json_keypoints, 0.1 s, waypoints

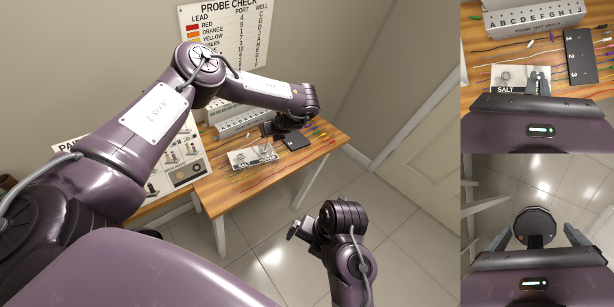R 371 -57 90, 0 0 -100, 0 -100 0, 110. L 671 227 138, 38 41 -83, 73 -68 0, 5. Base. Head 33 49. Camera 121 43 675, 54 36 -76, 55 -84 0
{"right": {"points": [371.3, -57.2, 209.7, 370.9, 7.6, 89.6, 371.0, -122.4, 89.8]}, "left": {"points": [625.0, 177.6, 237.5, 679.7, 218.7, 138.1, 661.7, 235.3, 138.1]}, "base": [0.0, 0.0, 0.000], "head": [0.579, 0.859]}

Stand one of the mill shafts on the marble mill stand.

{"right": {"points": [370.7, -56.2, 210.2, 370.5, 8.7, 90.2, 370.5, -121.3, 90.3]}, "left": {"points": [633.8, 187.9, 232.6, 687.4, 229.6, 133.2, 672.5, 243.6, 133.1]}, "base": [0.0, -0.4, -0.001], "head": [0.571, 0.861]}
